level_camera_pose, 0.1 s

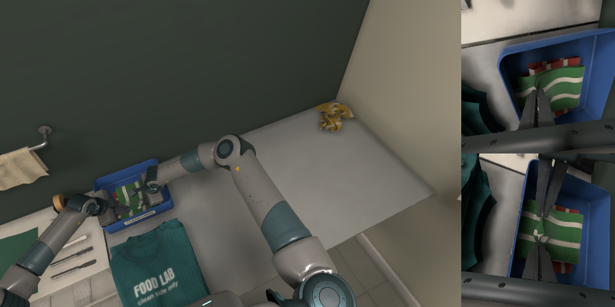R -400 1061 564, -41 91 10, -40 -28 87, 3. L -482 1062 525, 18 91 38, -40 -28 87, 4. Base. Camera 1119, -3 79 61, 100 4 0
R400765391459591510460472587003 L379766381518591538460472587004 B500500500

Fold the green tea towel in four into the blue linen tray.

R400765390459591510460472587026 L380766381519591538460472587026
